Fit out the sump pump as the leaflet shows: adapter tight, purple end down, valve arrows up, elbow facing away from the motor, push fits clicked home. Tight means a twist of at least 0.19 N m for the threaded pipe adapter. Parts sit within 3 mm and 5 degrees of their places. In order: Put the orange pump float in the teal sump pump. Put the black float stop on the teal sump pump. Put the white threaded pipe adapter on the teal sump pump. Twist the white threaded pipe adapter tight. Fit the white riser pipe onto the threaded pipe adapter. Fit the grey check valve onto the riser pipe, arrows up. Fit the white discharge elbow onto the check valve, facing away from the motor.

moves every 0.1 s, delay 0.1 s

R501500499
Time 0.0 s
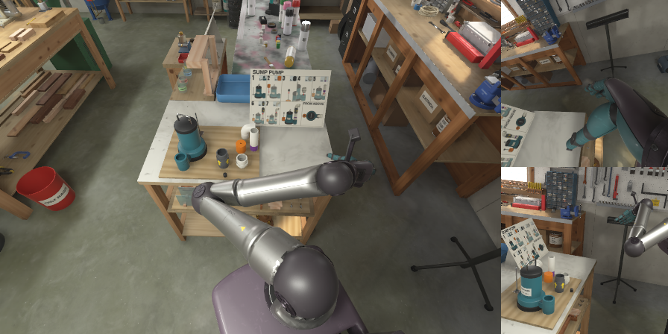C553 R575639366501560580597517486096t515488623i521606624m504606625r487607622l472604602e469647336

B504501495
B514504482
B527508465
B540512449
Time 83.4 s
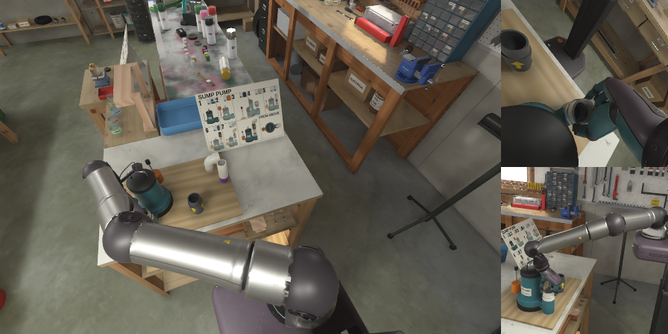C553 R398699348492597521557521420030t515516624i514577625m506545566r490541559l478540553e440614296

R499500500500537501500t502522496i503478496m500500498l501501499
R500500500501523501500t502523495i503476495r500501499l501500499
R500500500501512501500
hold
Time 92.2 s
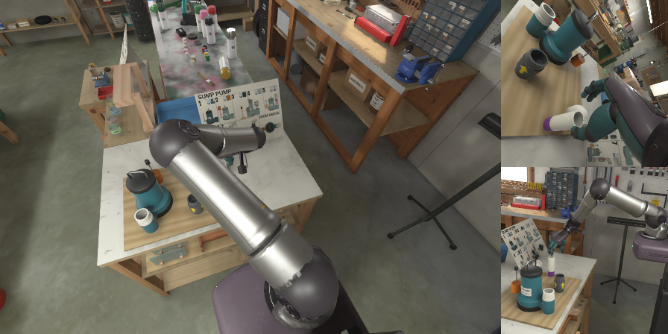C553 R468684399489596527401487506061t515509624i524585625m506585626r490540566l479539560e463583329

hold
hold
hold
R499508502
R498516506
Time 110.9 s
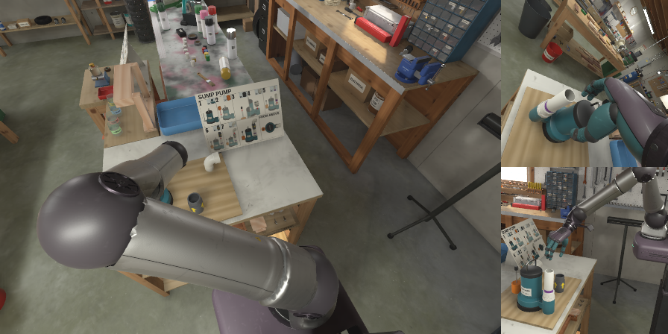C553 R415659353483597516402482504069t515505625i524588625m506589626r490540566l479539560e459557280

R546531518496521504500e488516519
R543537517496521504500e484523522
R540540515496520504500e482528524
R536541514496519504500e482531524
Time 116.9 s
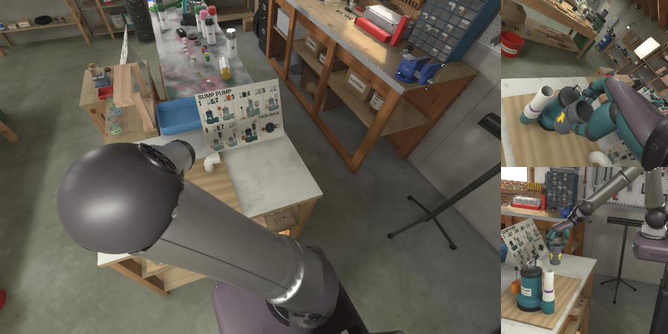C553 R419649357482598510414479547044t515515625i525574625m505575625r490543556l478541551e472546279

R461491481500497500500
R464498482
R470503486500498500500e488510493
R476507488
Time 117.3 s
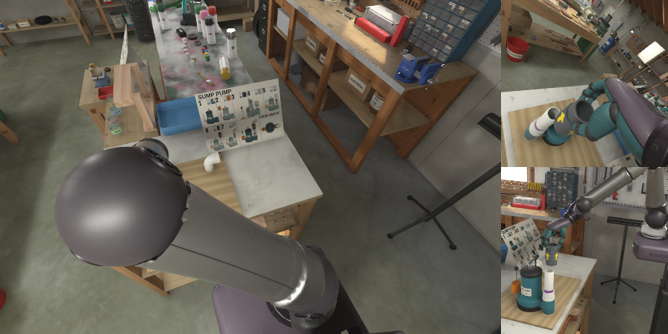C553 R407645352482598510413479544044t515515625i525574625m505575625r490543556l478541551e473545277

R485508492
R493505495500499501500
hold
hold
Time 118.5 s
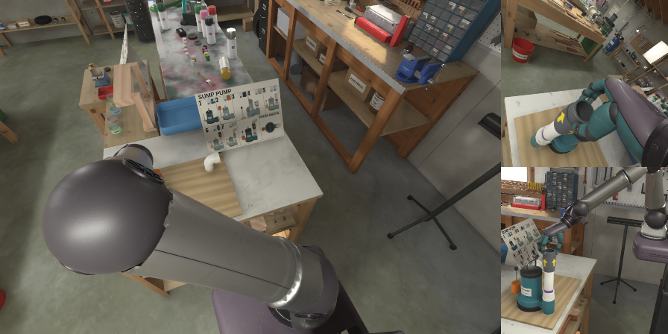C553 R398648348483598507412482543044t515515625i525574625m505575625r490543556l478541551e469548276

hold
R503500500
R503501500
R503504500499501500500
R502505499
R502506499
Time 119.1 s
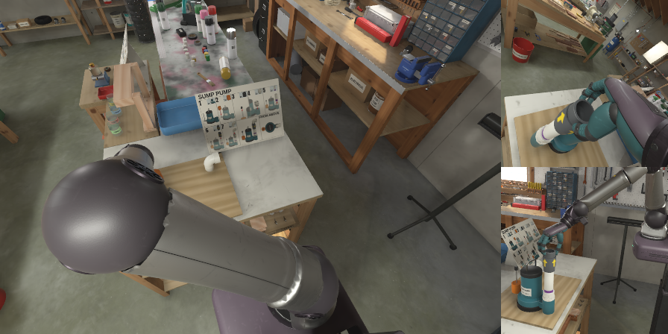C553 R398649348483598507412482543044t515515625i525574625m505575625r490543556l478541551e468548276

R502505499
Ri496475493m500477492
hold
R502500499
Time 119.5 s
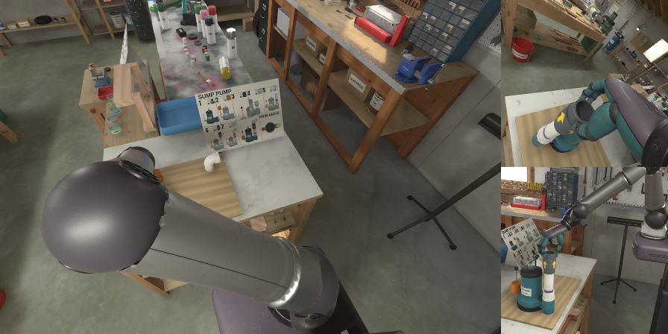C553 R398651348483598506412482544044t515516625i524574625m505575625r490543556l478541551e467549276

hold
hold
R501502499
R501504499
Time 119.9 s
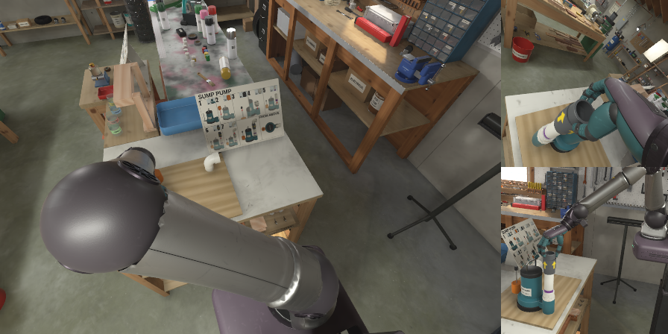C553 R398651348483598506412482544044t515516625i523574625m506575625r490543556l478541551e467549276

R501507499
R502507500
R502508500
R502507500
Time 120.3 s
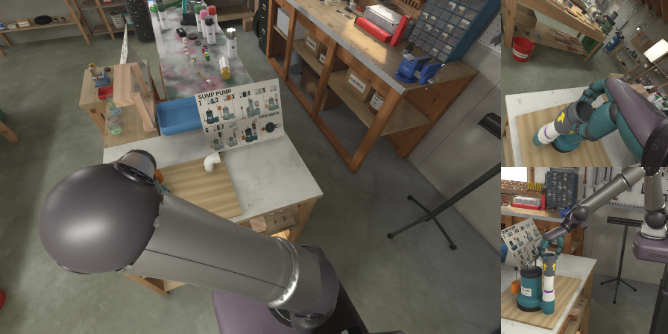C553 R398653348483598506412482544044t515516625i523574625m506575625r490543556l478541551e466551277

R502508499
R502507499
R502510499
R502512500
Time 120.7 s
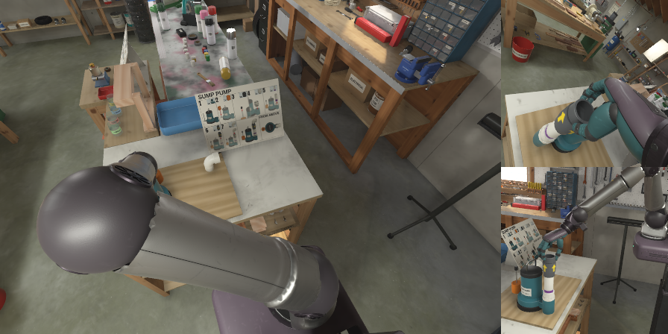C552 R398655348483598507412482544044t515516625i523575625m506575625r490543556l478541551e464552277

hold
R502512500i498475493m500476491
hold
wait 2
R502508499
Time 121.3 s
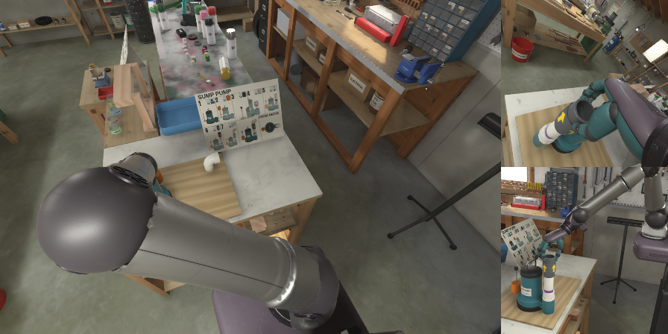C552 R397655349483598507412481544044t515516624i523575625m506575625r490543556l478541551e463552278

R502506499
hold
R502506499500499499500
hold
hold
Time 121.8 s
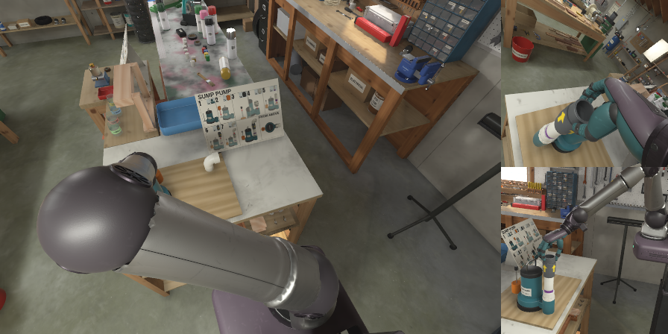C552 R397655348483598507412482544044t515516624i523575625m506575625r490543556l478541551e464552277

R502506499500500499500
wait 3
R503504499
R503502499
R503501499
hold
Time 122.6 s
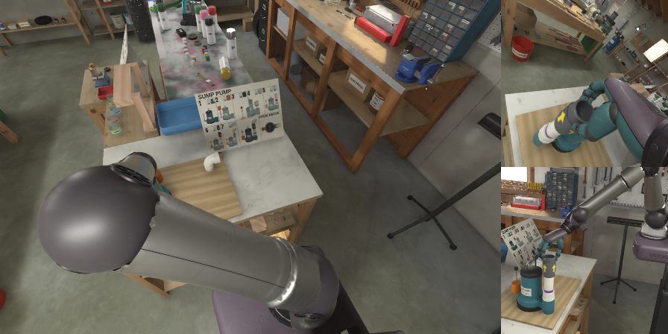C553 R398655348483598507412482544044t515516624i523575625m506575625r490543556l478541551e464552277

hold
hold
R502499499
R502497499
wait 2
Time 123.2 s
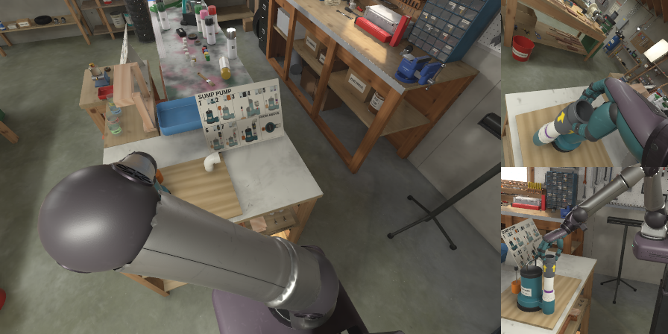C553 R398655348484598507412482544044t515516624i523575625m506575625r490543556l478541551e465551277

hold
R502499499t504544485i498477494m499477493
Rt503537489i498480495m500481494
R502500500t502533491i498483496m500483495
Rt501529493i499485497m500485496
Rt501527494i499486497m500486496
R502500499t501520496i499490498m500490497
Rt500507499i499497499m500496499
Rt500499500i499501500m500501500
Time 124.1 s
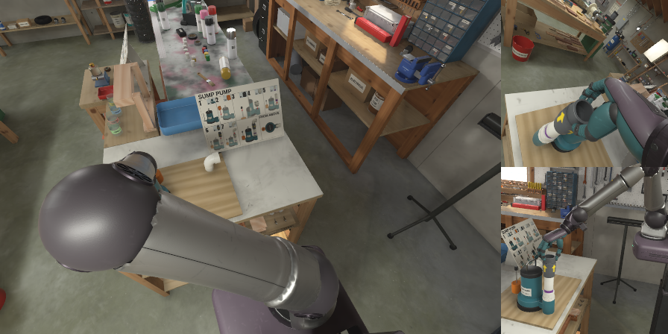C553 R398655348484598507412482544047t515514624i524575625m506576625r490543556l478541551e465551277

Rt500497500i500503500m500503500
Rt500496500i500505500m500505500
Rt500493500i500509500m500509500r500500503l500500503
Rt500497500i500506500m500506500r500499504l500499503
Rt500501500i500501500m500501500r500498507l501498506
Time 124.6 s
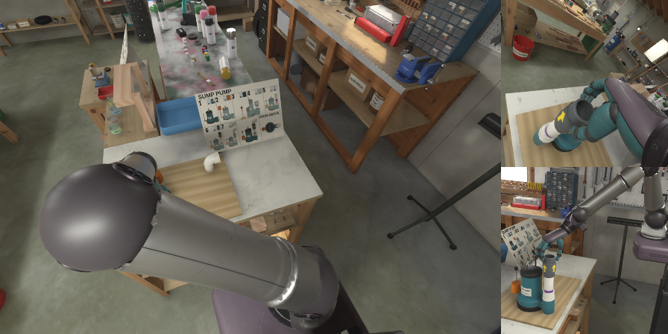C553 R398655348484598507412483544061t515508625i524583625m506584626r490543558l478541553e465551277

Rr500499504
Rr500501503l500500503
Rr500500502l500500502
hold
Rt500501500
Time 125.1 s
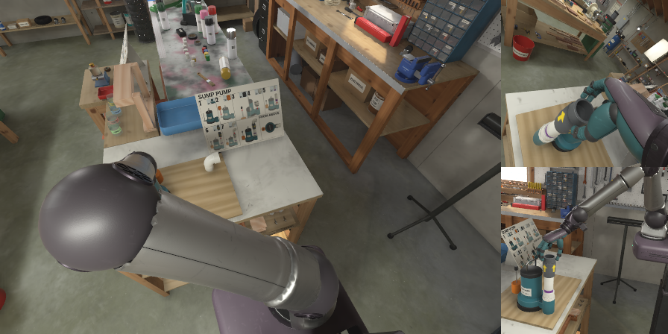C553 R398655348484598507412483544058t515510624i524582625m506583626r490541564l479539559e465551277

Rr500499501l500500501
hold
R505494502501497500500t499499500i500502500m500502500r500499501
R510484506502493500500r500500501e507494504
R518479515504485501500m500501500e509492512
R525481523505477501500t500499500e506496523
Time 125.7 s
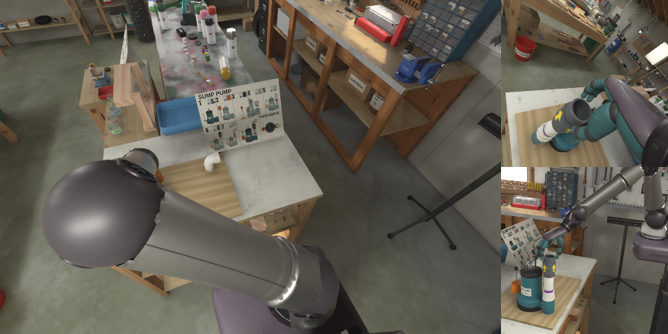C553 R400653349484598507410482539059t515510625i524584625m506584625r490540566l478539559e466551278

R530488530507471500500
R532494535508468500500
R533498536509466500500
R533499536509466500500
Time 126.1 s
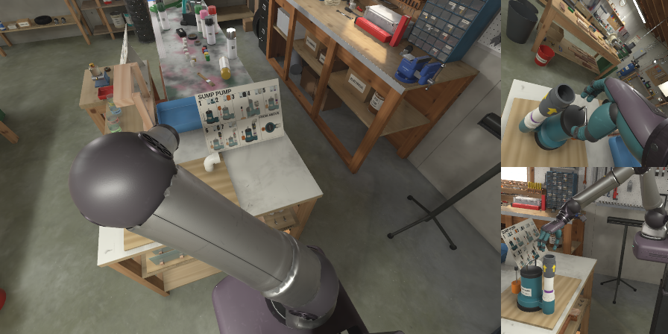C553 R407649358481598509403480512060t515510625i524584625m506584625r490540566l478539559e467550287

R533500536509466499500
R533500536509466499500
R533501535510466499500
R533503535510466499500
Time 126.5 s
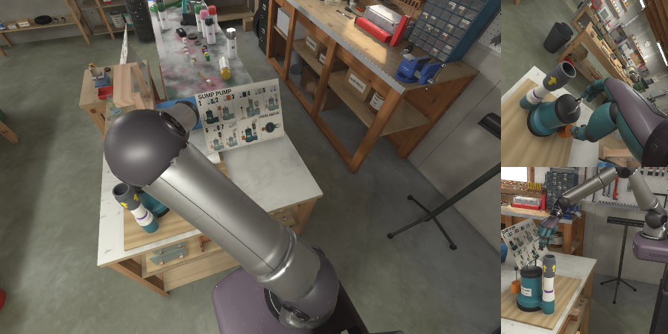C553 R419649372477597512407483466060t515509625i524584625m506584625r490540566l478539559e467556302

R532507533511467498500
R530512532511467498500
R528518530511467498500
R526523529511467498500
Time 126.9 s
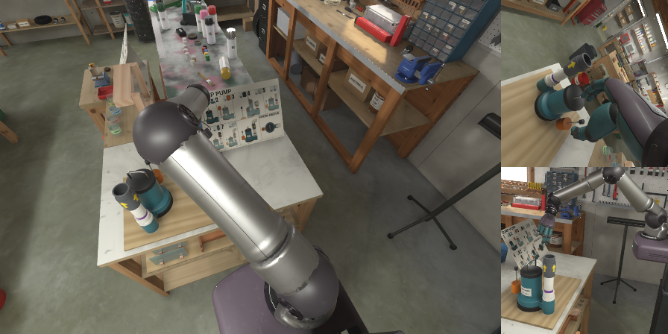C553 R428652383474595515427491432060t515509625i524584625m506584625r490540566l478539559e467564317

R525528528512467497500
R524531526512467497500
R524532525512467497500
R524533525513468497500
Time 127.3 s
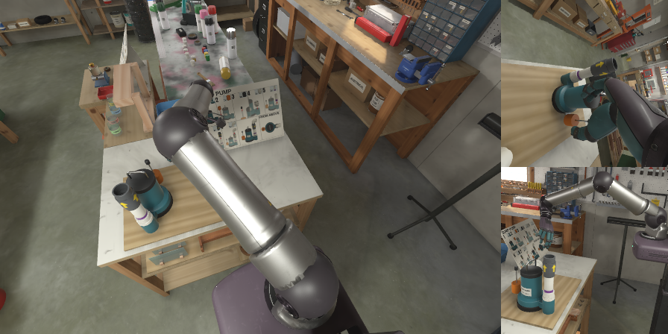C553 R436661392471594517458504409060t515509625i524584625m506584625r490540566l478539559e468575328

R524533525513468497500
R524534525514468496500
R523533525514468496500
R523533525514468496500
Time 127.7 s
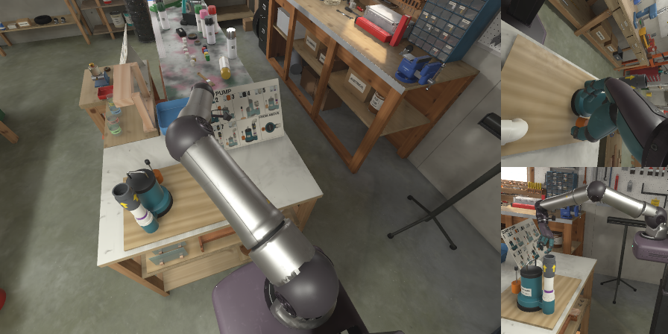C553 R443672401467592520495519402060t515509625i524584625m506584625r490540566l478539559e469586336

R523533525514469496500
R523533524514469495500
R522531523514471495500
R520529521514473495500
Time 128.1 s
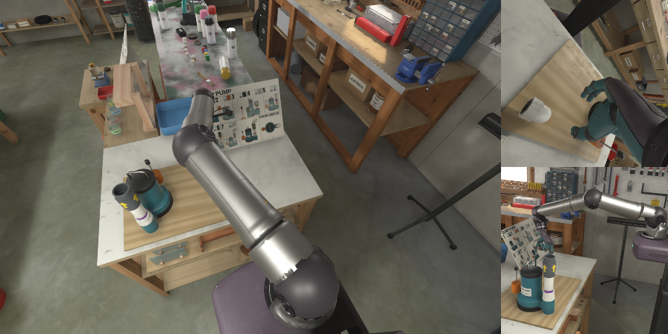C553 R451684410464591522531533411060t515509625i524584625m506584625r490540566l478539559e469596339

R518527520513476496500
R514527518511479496500
R510526516509483497500
R505525513507487498500
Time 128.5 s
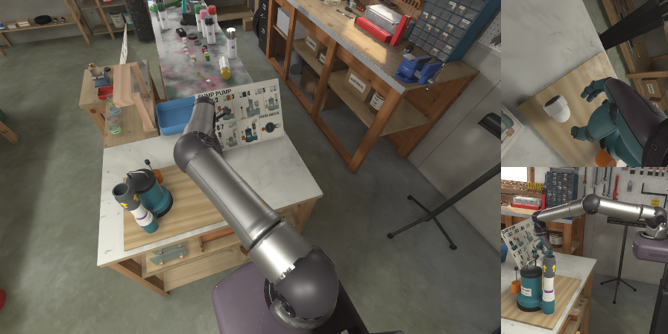C553 R456693417462589524555543428060t515509625i524584625m506584625r490540566l478539559e467602340

R502520509505492499500
R501512505
hold
hold
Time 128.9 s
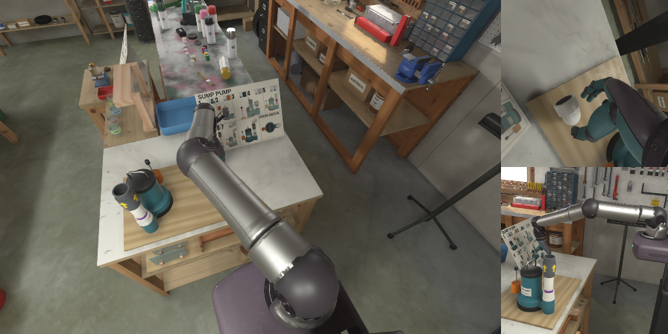C553 R456699420461589525562545436060t515509625i524584625m506584625r490540566l478539559e468608341

hold
R498507501
R495515503
R493521504
R493521504
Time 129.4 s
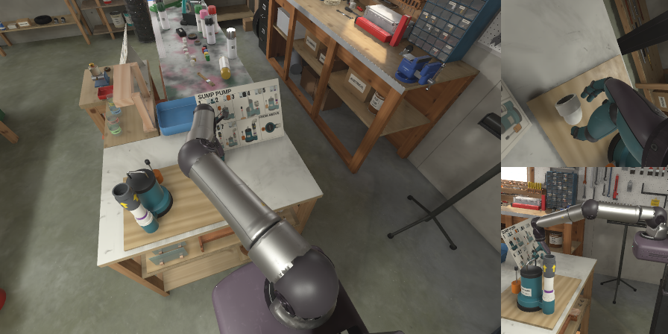C553 R456701420461589525562545436060t515509625i524584625m506584625r490540566l478539559e468610342

R494518504500500499500
R494515503
R497509502
hold
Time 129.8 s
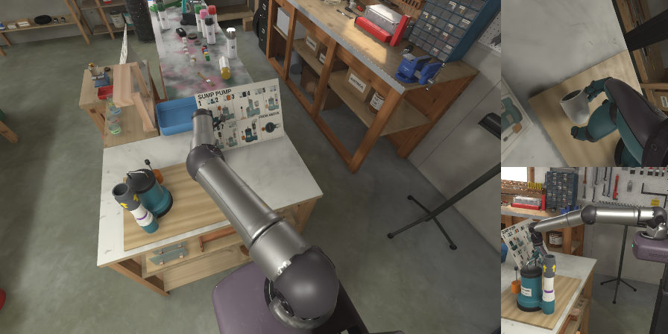C553 R452708422462589525562545436060t515509625i524584625m506584625r490540566l478539559e471618344

hold
R501500499
hold
hold
Rt500512500i500488500m500488500
